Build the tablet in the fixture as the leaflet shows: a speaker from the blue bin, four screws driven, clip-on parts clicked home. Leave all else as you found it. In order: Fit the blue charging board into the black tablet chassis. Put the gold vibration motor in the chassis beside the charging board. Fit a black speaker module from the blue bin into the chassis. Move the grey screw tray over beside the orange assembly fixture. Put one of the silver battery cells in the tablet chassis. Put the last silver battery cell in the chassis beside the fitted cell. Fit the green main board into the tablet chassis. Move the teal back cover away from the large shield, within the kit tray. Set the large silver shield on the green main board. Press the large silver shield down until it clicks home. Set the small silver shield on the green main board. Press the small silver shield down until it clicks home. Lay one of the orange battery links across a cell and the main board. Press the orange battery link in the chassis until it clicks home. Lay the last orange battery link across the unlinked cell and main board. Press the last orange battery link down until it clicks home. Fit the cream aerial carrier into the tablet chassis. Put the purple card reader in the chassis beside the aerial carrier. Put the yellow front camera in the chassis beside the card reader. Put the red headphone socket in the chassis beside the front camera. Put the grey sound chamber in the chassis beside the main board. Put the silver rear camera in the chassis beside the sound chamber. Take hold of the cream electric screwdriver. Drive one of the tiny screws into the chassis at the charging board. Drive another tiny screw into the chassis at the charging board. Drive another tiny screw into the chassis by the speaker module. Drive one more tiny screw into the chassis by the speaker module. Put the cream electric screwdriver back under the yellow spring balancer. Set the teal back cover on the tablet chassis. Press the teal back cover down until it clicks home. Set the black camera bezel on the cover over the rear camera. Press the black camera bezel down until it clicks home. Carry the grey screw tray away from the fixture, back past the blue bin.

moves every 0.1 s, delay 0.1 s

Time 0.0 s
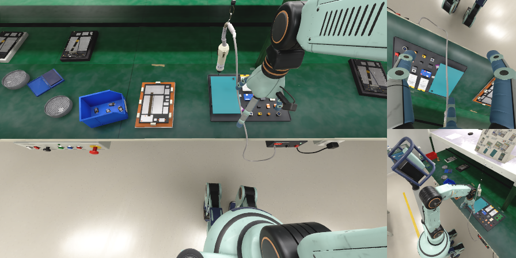C565 R549609322500600500401500511142t500418647i571541647m429541647e553505246 E505565

hold
E501490
E503466
E507433
E510402
E513381
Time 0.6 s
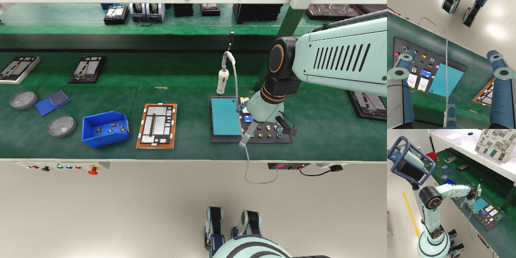C555 R551612319500600500401500513142t500418647i571541647m429541647e554507243 E506555

E513377
E511391
E508420
hold
hold
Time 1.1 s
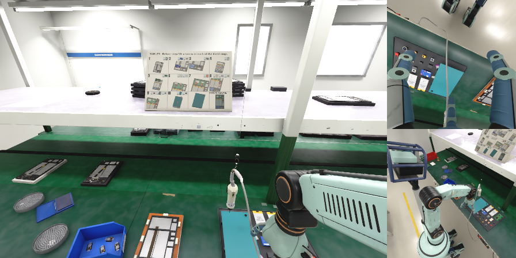C522 R555622311500600500402500518142t500418647i571541647m429541647e554518235 E510522

hold
hold
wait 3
E499505
E497526
E492558
